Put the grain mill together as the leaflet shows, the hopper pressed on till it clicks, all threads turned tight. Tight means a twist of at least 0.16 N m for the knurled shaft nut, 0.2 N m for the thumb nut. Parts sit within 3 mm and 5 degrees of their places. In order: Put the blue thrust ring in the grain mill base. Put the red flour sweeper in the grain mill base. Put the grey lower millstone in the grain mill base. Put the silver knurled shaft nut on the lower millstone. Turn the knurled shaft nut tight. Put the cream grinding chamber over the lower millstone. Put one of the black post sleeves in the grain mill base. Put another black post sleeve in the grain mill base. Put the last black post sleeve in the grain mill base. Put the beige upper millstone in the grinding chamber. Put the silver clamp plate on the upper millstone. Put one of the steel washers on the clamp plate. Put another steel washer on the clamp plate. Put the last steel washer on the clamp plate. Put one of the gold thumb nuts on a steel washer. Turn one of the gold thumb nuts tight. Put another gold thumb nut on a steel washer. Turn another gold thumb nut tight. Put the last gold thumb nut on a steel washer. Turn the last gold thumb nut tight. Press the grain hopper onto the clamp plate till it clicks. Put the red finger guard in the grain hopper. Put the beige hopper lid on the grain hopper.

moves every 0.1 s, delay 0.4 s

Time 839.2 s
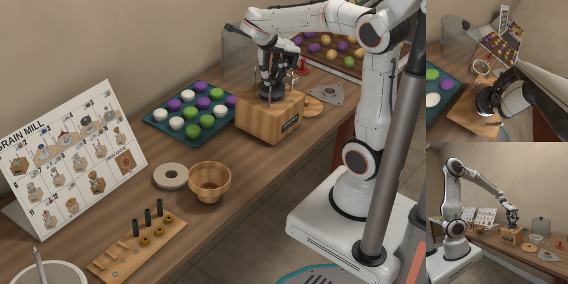C539 R551771662502600498545501589025t521543676i534590679m509589678r486557589l469557580e606670557

R499499500500537501500t501516495i498490497m500493497r500500496l500500496
R500500501500548500500t502519494i498488496m500490496r500500496l501500496
R499500501500553499500r500500496l501501496
R500499501499554499500t503519494i498488496r500500496l501501496
R500499501499554499500r500501496
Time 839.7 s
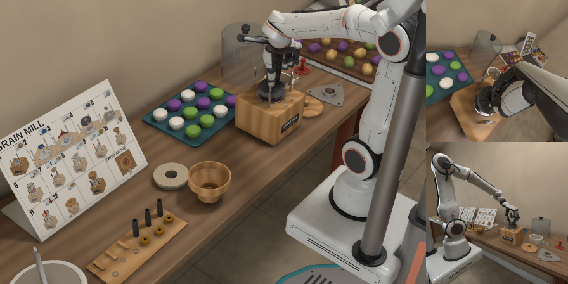C539 R551770662500600499532500595019t521547676i534586678m509587678r486557593l470556583e606670557

R500500502499553499500r500501496l500501497
R500499501498547499500r500501496l500501497
R501499501498539500500t502514496i498492498m500493498
R501499501499522500500t501505499i499497499m500498499r500500501l501499501
R501499500500505500500t500499500i500501500m500501500r500499503l500499502
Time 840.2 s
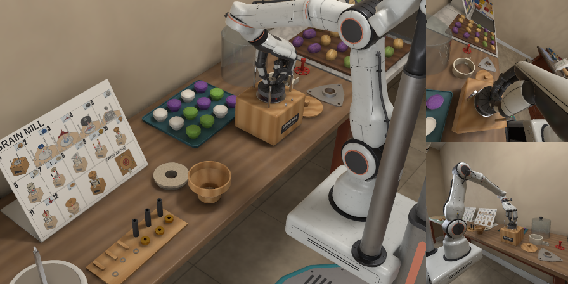C539 R551770662500600501597500525017t521547676i534585678m509585677r486557586l470557577e586675579

R501499500500487500500t501499500
R501499500500473500500t501498500i500502500m500501500r500500501l500500501
R501499499500461500500t500498500i500502500m500502500
R501499498500451501500
R501498498500447501500
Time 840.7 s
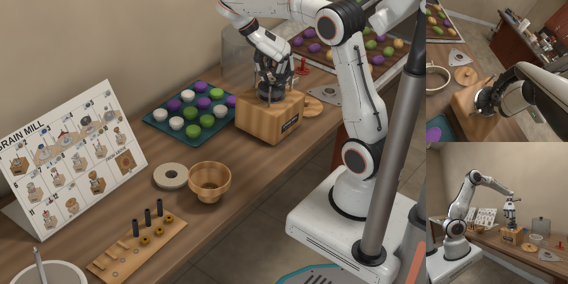C539 R551770662501600500598499481019t520546676i534586678m509587678r486557585l470557576e581679587

R501498498501447501500
R501499498502448501500i500502500r500500503l500500502
R502499497501450502500t501502500i499497500m500498500r500500508l501498507
R502498498501457502500t501505500i499494500m500495500
R501497499502467502500
